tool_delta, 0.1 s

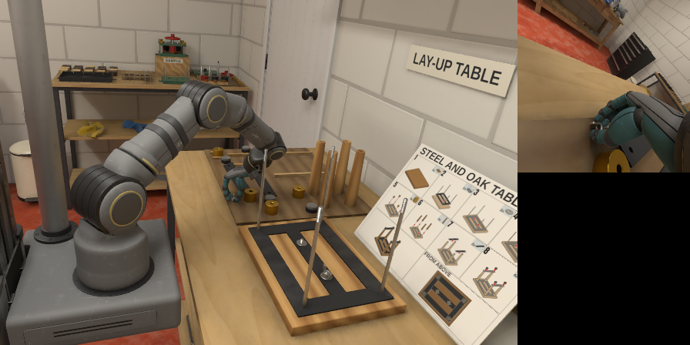R -29 550 1053, 0 100 -1, -87 0 49, 13, tips 13 26 105, 20 51 106, 5 51 105. Base. Camera 571, 4 40 92, 100 -9 0

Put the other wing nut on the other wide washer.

R500500500500500500487t500504500i500494500m500495500 B500500500
